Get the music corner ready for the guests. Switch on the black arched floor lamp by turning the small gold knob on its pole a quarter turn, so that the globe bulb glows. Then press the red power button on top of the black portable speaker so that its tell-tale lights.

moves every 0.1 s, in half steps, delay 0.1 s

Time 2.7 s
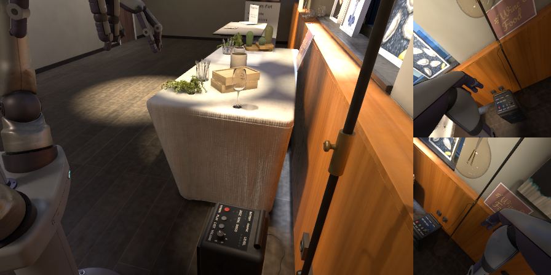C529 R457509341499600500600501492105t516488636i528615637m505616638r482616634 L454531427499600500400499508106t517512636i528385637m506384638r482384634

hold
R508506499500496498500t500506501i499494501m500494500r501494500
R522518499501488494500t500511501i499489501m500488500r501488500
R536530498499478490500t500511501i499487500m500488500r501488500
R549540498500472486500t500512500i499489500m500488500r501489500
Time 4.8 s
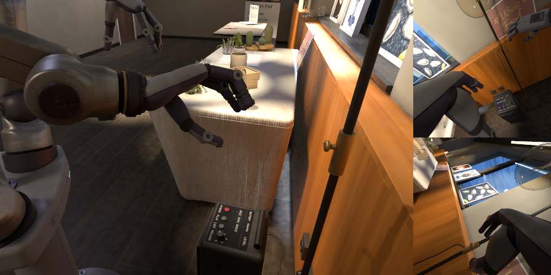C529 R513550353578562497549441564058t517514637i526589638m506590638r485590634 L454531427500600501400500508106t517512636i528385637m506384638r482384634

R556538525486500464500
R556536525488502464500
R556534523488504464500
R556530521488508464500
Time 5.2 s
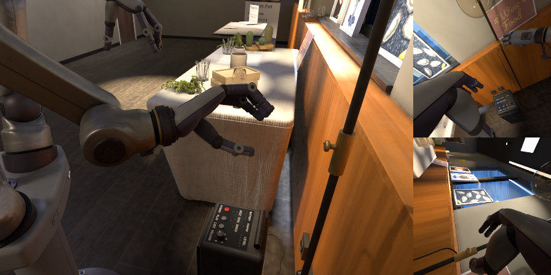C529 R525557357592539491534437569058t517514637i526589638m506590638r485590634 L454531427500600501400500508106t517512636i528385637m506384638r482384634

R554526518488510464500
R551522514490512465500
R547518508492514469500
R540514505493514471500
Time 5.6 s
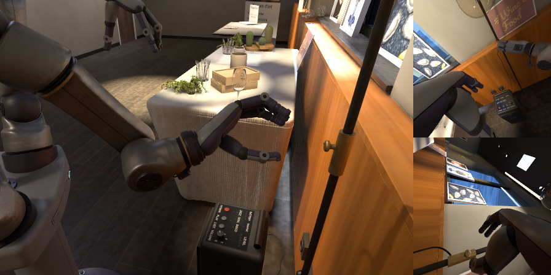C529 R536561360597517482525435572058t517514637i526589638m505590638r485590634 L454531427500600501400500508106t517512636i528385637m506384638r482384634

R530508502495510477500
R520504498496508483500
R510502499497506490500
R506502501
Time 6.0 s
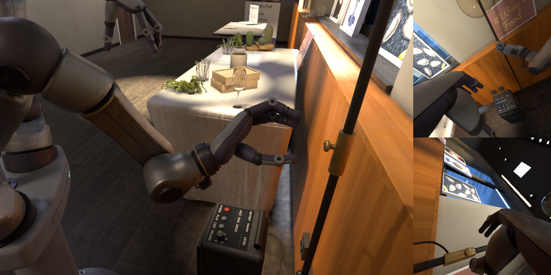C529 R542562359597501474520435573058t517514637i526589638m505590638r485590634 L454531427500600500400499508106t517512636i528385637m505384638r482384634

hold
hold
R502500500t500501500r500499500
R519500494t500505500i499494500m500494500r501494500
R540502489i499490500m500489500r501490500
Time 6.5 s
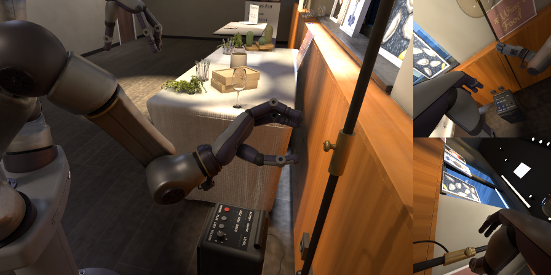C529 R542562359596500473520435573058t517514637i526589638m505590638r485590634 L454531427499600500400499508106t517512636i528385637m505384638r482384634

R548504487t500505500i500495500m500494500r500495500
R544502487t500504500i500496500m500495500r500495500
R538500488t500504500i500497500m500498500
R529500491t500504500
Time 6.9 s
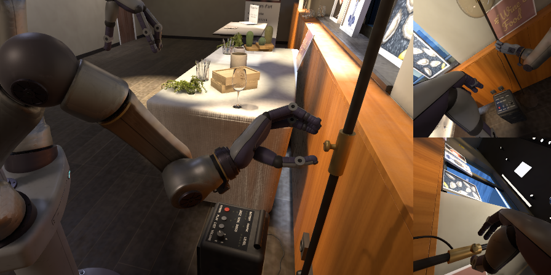C529 R553562357596500473520435573044t517521637i525581638m506581638r486581634 L454531427500600500400499508106t517512636i528385637m506384638r482384634

R519500494t500502500i500499500
R510500497t500510498i500495499m500496499
Rt500502500i500499500m500499500
Rt500507499i500496500m500498500
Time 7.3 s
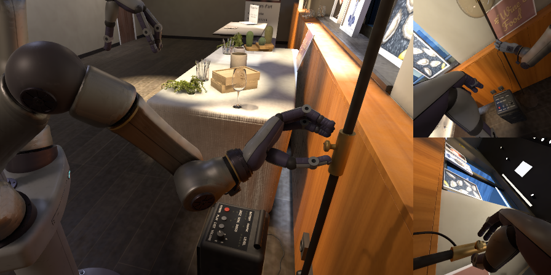C529 R556562356596500474520434573037t517525637i525578638m505579638r486580634 L454531427499600500400499508106t517512636i528385637m505384638r482384634

Rt500496501i500502501m500502501
hold
Rt500500501i500499500m500498500r500497500
Rt500508500i499492500m500491500r501491500
Rt500512500i499488500m500488500r501487500
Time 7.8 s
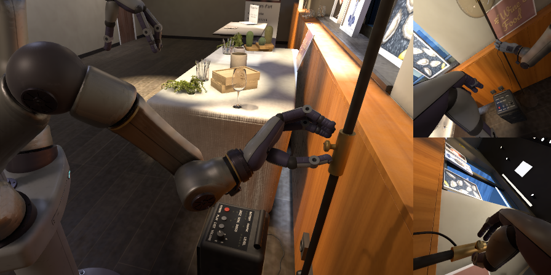C529 R556562356596500473520434573034t517526637i525576638m506577638r486578634 L454531427499600500400499508106t517512636i528385637m505384638r482384634

Rt500504500i500498500m500499500r501493500
Rt501514496i500494498m500498498r500496500
Rt502526490i499489495m500496497
Rt504534485i499482493m500490496
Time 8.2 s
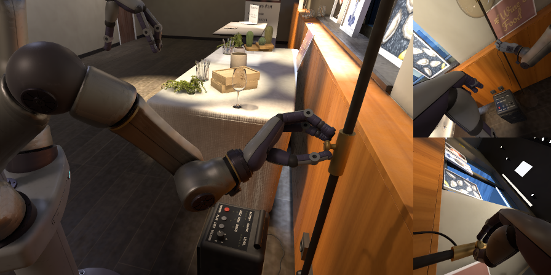C529 R556563355596500473520434573018t517535636i524568637m506571637r487568634 L454531427499600500400499508106t517512636i528385637m505384638r482384634

Rt504532485i499483493
R500496504504500498500t504533485i498480492m500493498r500497500
R500494504527500491500
R500494504556498484500i498479492
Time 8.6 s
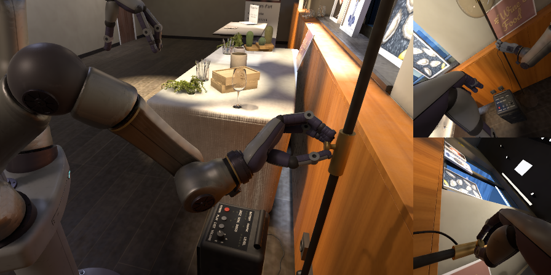C529 R556563355596501473519428567013t516538636i524568637m506566636r487566634 L454531427499600500400499508106t517512636i528385637m506384638r482384634

R500494504579498477500i498480492
R500494504594500473500t505530487i499482493
R500494502602500470500t505529488m500495498
R500494502602500470500t505528489i499484494
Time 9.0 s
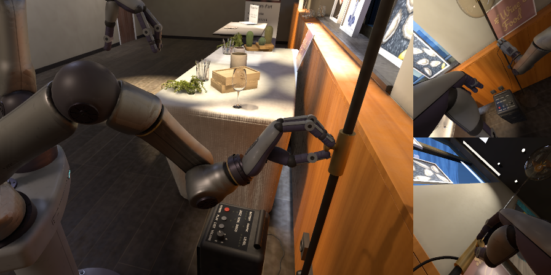C529 R556563355597501474504400509013t516537636i524567637m506566636r487565634 L454531427499600501400499508106t517512636i528385637m506384638r482384634

R500496502604500470500t505526489
R500496500600500469500t505526490i499485495
R500496500590500472500t505525490m500496498
R498496500575500479500
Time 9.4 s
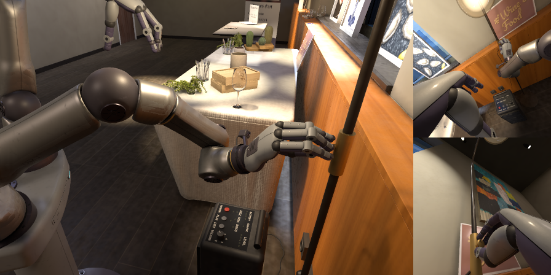C529 R556563356597500474484422440013t516537636i524567637m506566636r487565634 L454531427499600501400499508106t517512636i528385637m506384638r482384634

R498496500544502489500t505524491i499486495
R500496500517502496500
hold
Rt508523491
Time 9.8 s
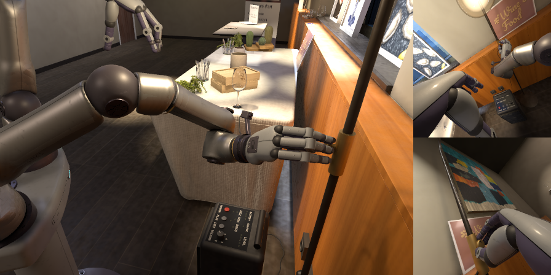C529 R556562356596500474480436426013t514537636i524567637m506567636r487565634 L454531427499600500400499508106t517512636i528385637m506384638r482384634

R498498498t506518494i499490496m500496498 L500502500t500498501i500503501m500503500r500503500
R496498500t502506499i500497499m500499500 L506510503500504500500t500492501i499508501m500508500r501508500
R490498501t500499500i500501500m500501500r500501500 L513524506500508498500t500489501i499512501m500512500r501512500
R477498505i500502500m500502500r500502500 L529554509502510500500t500487500i499511500m500512500r501512500
R467500508t500499499i500503500m500503500r500503500 L543580513504510504500t500489500i499510499m500512500r501512500
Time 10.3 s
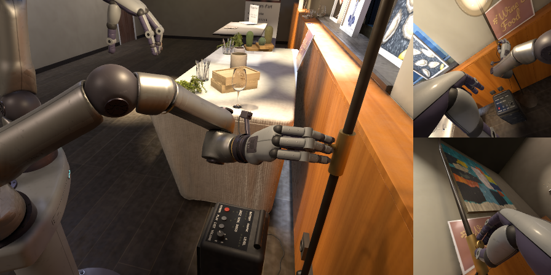C529 R555562356596500473480436426015t514536636i524567637m506567636r487565634 L456535428500600501401500512092t517503637i527395639m506394638r483393634

R454502515t500496500i500504500m500504500r500505500 L550592516503510506500t500489500i499510500m500512500r501512500
R439502519t501490501i501509501m500510501r499510500 L550594518501510506500t500488500i499511500m500512500r501512500
R423502523t502485501i501514501m500515501r499516500 L550596518499510506500t500494500i499510500m500505500r500505500
R417502524t502482500i502518500m500518501 L550594518498510504500t500496500i500504500m500505500r500505500
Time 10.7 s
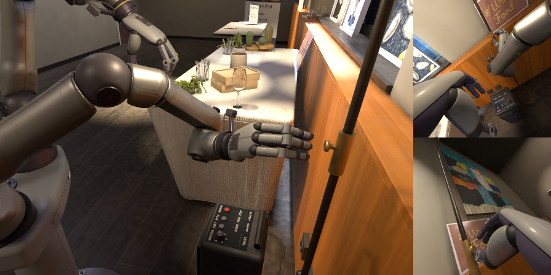C529 R543562359596500474480436426028t515530636i525574638m506575637r486573634 L467555432495600503402494519064t517489637i526408638m505408638r485408634

R431500520t501481500i502518500m500519501r499516500 L550594518498508502500t500501500i500500499m500501500
R454502513t500481500i502518500m500519500r499516500 L550594518496508502500t500493500i500503500m500503500
R477502505t500481500i502518500m500518500r498519500 L548594518494508501500t500499500i500502500
Rt501485501i502518500m500518500r498521499 L548592520494506499500t500495500i500503500m500502500
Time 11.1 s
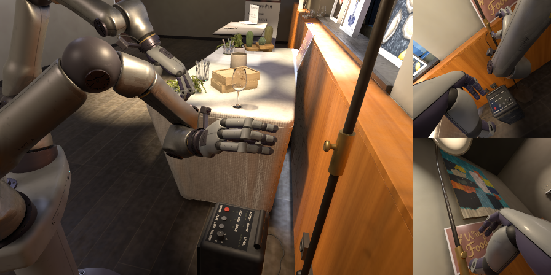C529 R530562363596500474480436426074t516507637i527597638m506598638r484594634 L477576436492600500404492526057t517485637i526412638m506411638r485411634

Rt501484499i501514499m500515500 L548594518494504497500t500501500i500501500
Rm500509500r499510500 L548594518492504497500i500499500
Ri500504499r499507500 L548594520492504497500i500499500
L546594520493504495500
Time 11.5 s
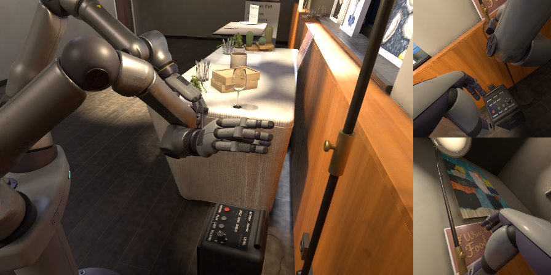C529 R530562363596500473480436426105t517490636i528613638m505615638r483612634 L486594439492600496405494530055t517484637i526413638m506412638r485411634

L546594518491502491500
L548596518491502491500
L546594520491502491500
L546594520491500489500
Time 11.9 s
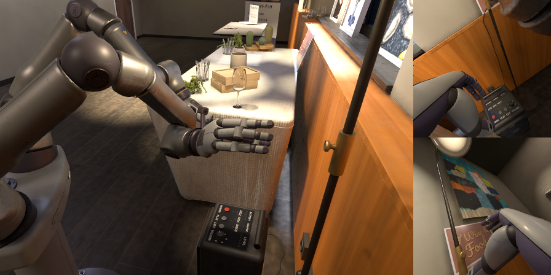C529 R530562363596500473480436426105t517488636i528615637m506615638r482616634 L498618443497599489405501532057t517485637i526412638m505412638r485411634

L546594520493498487500
L546594520494496485500
L544594519494496483500
L542596517496496483500
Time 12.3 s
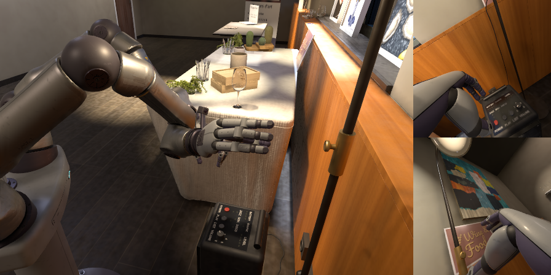C529 R530562363596500473480436426105t517488636i528615637m506615638r482616634 L507636446506599484405510531057t517485637i526412638m505412638r485411634

L541598515496494481500
L539598515498494482500
L537598514498494480500
L535598512501492478500
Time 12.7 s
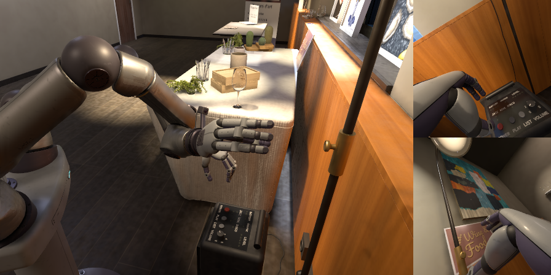C529 R530562363596500473480436426105t517488636i528615637m506615638r482616634 L517660449520596481407525526057t517485637i526412638m505412638r485411634

L529592507501492478500
L524580505502492480500
L516560504502494486500
L510540501501496490500
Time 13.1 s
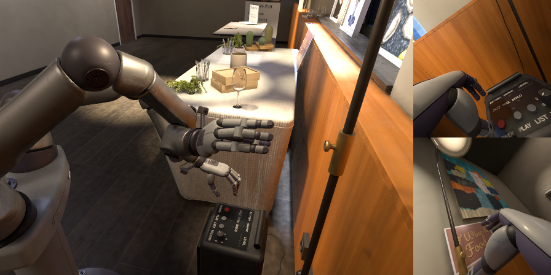C529 R530562363596500473480436426105t517488636i528615637m505615638r482616634 L523677451534593483410537522057t517485637i526412638m505412638r485411634

L504520498
L500506498500498498500
L500500500
hold
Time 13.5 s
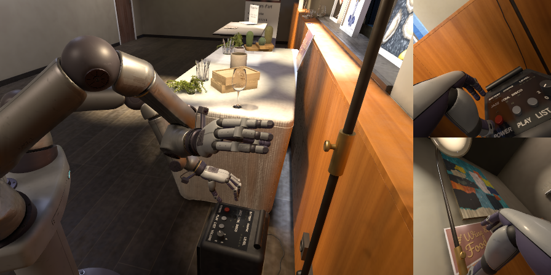C529 R530562363596500473479436426105t517488636i528615637m506615638r482616634 L524682451538591484411541520057t517485637i526412638m505412638r485411634

hold
Lt517493501i501488500m500495501
Lt546468492i503467495m500477502r499487501
Lt558443475i506446482m500447495r496461496
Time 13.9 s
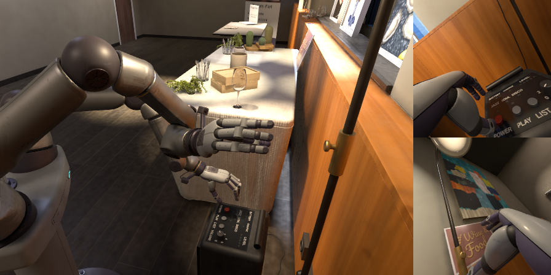C529 R530562363596500473479436426105t517488636i528615637m505615638r482616634 L524683451538591484411541520059t536477638i527399638m506405639r485409634

Lt541426456i506448475m500431479r494440482
Lt504429450i504463474m500448477r495448477
Lt484452466
Lt489480485i500496496m500489490r499489490
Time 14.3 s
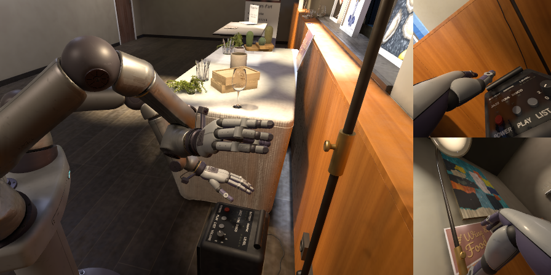C529 R530562363596500473479436426105t517488636i528615637m506615638r482616634 L524682451538591484411541520036t571394586i533345610m506338619r479347615

Lt495498500i499508509m500501501r499495494
Lt497516511i495543529m500535521r502518513
Lt486531515i492577530m500598517r507574523
Lt473545509i491588517m500616485r510608500
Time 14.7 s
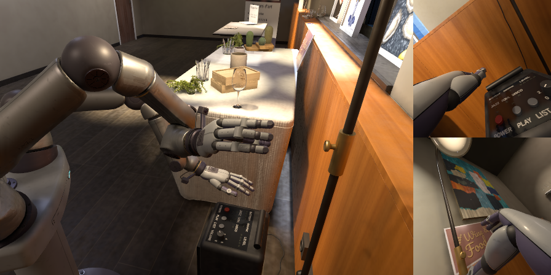C529 R530562363596500473479436426105t517488636i528615637m505615638r482616634 L524682451538591484411541520019t563397591i530368630m505354631r479353619

Lt463548494i494561502m500589462r508599468
Lt474533492i497530496
Lt486517494i499508498r501519476
Li500503499m500503493r500506490
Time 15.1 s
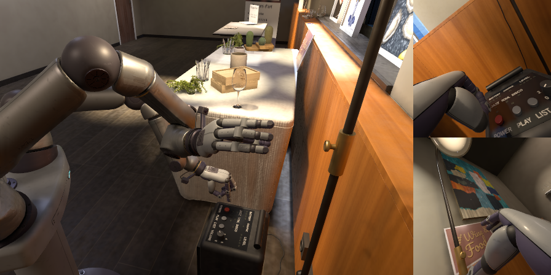C529 R530562363596500473479436426105t517488636i528615637m505615638r482616634 L524682451538591484411541520000t529449593i523444638m506462603r489465599

L500502498t498502499r500504491
L497516494t498502499
L493530491t498502498
L495540493t498500498
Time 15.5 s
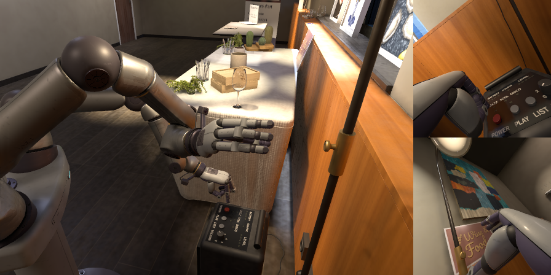C529 R530562363596500473479436426105t517488636i528615637m506615638r482616634 L524686450538591484411541520000t525451590i522448637m506463598r489469588

L498542496
L500536500
L498528500
L498516500
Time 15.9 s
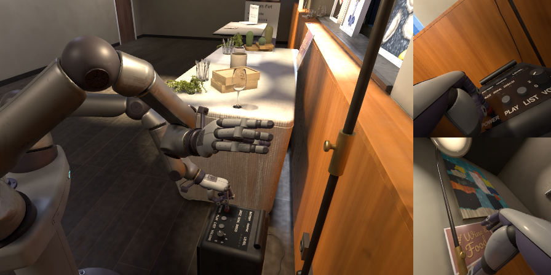C529 R530562363596500473479436426105t517488636i528615637m505615638r482616634 L523693450538591484411541520000t524451589i522448637m506463598r489469588

hold
hold
L498482500i500501500
L494454499
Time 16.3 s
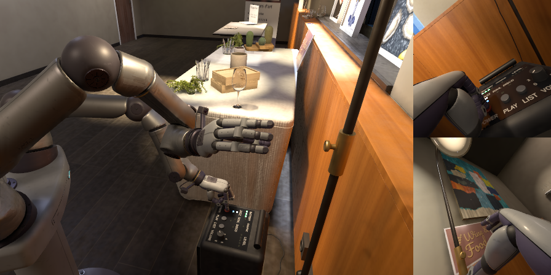C529 R530562363596500473479436426105t517488636i528615637m506615638r482616634 L523692450539591484411541520000t524451589i523447637m505463598r489469588

L484426500
L474410501
L458406501
L446414500
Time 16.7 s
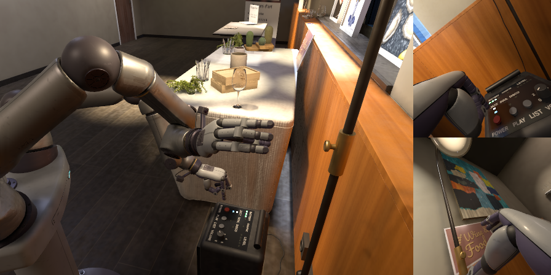C529 R530562363596500473479436426105t517488636i528615637m505615638r482616634 L517674450539591485411541520000t524451589i522448637m506463598r489469588

L445436502
L458460501
L476480501
hold
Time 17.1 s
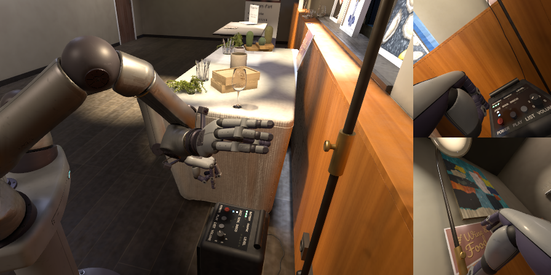C529 R530562363596500473479436426105t517488636i528615637m505615638r482616634 L508664450539591485411541520000t524451589i522448637m506463598r489470588

hold
hold
Lt499500502i500497501m500500501
Lt499502518i502481504m500494511r500498506
Lt496520541i503466505m500475528r499487524
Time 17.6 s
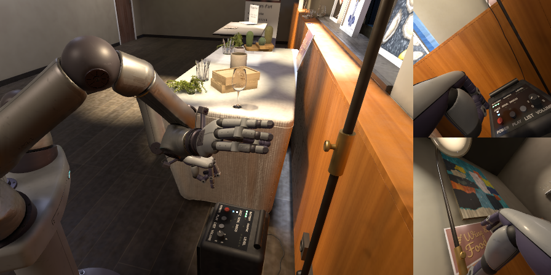C529 R530562363596500473479436426105t517488636i528615637m505615638r482616634 L508664451538591484411541520000t523451593i523443639m506463600r489469589

Lt494550545i505447500m500445537r497458543
Lt495555529m500436527r494425539
Lt497542508i503472495m500453513r495437523
Lt499520498i501487496m500473501
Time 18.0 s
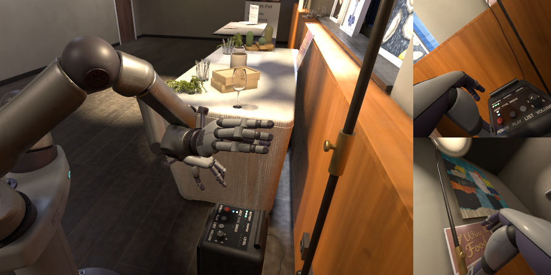C529 R530562363596500473479436426105t517488636i528615637m505615638r482616634 L508664451538591484411541520093t517504637i528391639m506399638r484404636

Li501494498m500485500r498481498
Lr499488498
hold
hold
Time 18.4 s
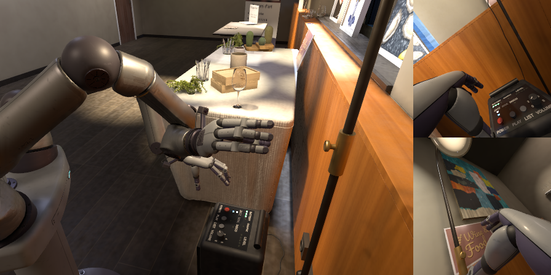C529 R530562363596500473479436426105t517488636i528615637m505615638r482616634 L508664451538591484411541520106t517512636i528385637m506385638r482385634

hold
hold
hold
hold
